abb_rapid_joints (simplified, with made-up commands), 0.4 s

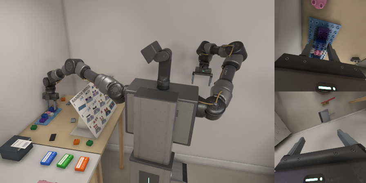R joints 130 18 -122 87 -74 38 153, 563 -205 248, 0 0 -100, 0 100 0, 110. L joints -47 116 -56 56 8 57 -61, 177 869 45, -20 -3 -98, 15 -99 0, 48. Torso joints 641. Base. Camera -839 -133 833, 85 26 -45, 30 -95 1
T_ROB_R: MoveAbsJ [129.6,18.4,-122.3,87.2,-74.4,38.1,153.2], v10, fine, tool0;
T_ROB_R: g_MoveTo 110.0;
T_ROB_L: MoveAbsJ [-46.8,115.8,-56.2,55.9,7.6,56.5,-61.1], v10, fine, tool0;
T_ROB_L: g_MoveTo 47.6;
Set_torso [641.2];
Set_base [0.0,0.0,0.0];

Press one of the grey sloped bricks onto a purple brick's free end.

T_ROB_R: MoveAbsJ [129.6,18.5,-122.3,87.2,-74.4,38.0,153.2], v10, fine, tool0;
T_ROB_L: MoveAbsJ [-32.7,124.3,-67.5,72.9,7.3,49.6,-60.0], v200, fine, tool0;
Set_base [0.1,0.0,0.0];
